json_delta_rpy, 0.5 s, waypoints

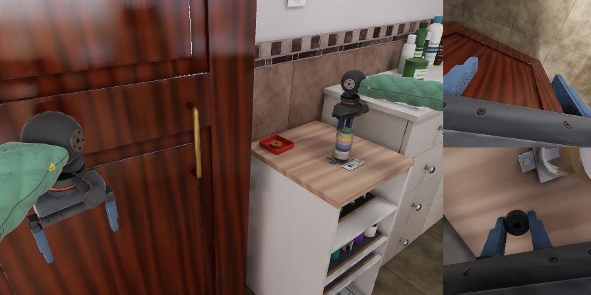R 784 -690 60, 0 1 -100, 20 98 1, 31. L 751 313 171, 0 0 -100, 0 100 0, 110. Base. Camera 244 397 596, 67 -57 -47, -65 -76 -1

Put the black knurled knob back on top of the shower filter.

{"right": {"position": {"x": -18.7, "y": 30.6, "z": 83.8}, "rotation": {"roll": 0.0, "pitch": 0.3, "yaw": 6.6}, "grip": 0.25}, "left": {"position": {"x": -0.1, "y": 0.2, "z": 0.0}, "rotation": {"roll": -0.1, "pitch": -0.1, "yaw": 0.0}}}
